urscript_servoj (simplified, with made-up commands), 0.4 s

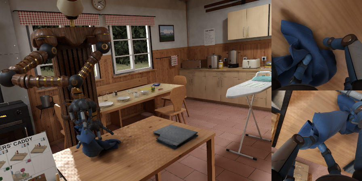R joints 52 72 -103 108 68 -84 -21, 620 -222 1056, 0 0 -100, 17 98 0, 3, tips 0 -7 177, 115 0 177, -1 16 178, -116 0 177. L joints -104 46 109 94 -44 -79 3, 445 -89 838, 0 0 -100, -100 -9 0, 49, tips 0 35 179, 146 0 158, 0 -34 179, -146 0 158. Torso joints 571. Base. Camera 1796 -564 1481, -82 53 -20, 56 82 -10
right: servoj([0.9053, 1.2516, -1.7942, 1.8791, 1.1930, -1.4702, -0.3670])
right: rq_move(252)
right: set_thumb([0.000, -0.007, 0.177])
right: set_index([0.115, 0.000, 0.177])
right: set_middle([-0.001, 0.016, 0.178])
right: set_ring([-0.116, 0.000, 0.177])
left: servoj([-1.8183, 0.8093, 1.9086, 1.6408, -0.7663, -1.3752, 0.0466])
left: rq_move(191)
left: set_thumb([0.000, 0.035, 0.179])
left: set_index([0.146, 0.000, 0.158])
left: set_middle([0.000, -0.034, 0.179])
left: set_ring([-0.146, 0.000, 0.158])
set_torso([0.571])
set_base([0.000, 0.000, 0.0000])

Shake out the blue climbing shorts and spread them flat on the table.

right: rq_move(255)
right: set_thumb([0.000, 0.021, 0.155])
right: set_index([0.116, 0.000, 0.177])
right: set_middle([0.000, -0.026, 0.143])
right: set_ring([-0.116, 0.000, 0.176])
left: servoj([-1.7850, 0.8521, 1.9519, 1.6143, -0.8046, -1.3139, 0.0109])
left: rq_move(189)
left: set_thumb([0.000, 0.034, 0.179])
left: set_index([0.145, 0.000, 0.158])
left: set_middle([0.000, -0.035, 0.179])
left: set_ring([-0.146, 0.000, 0.157])
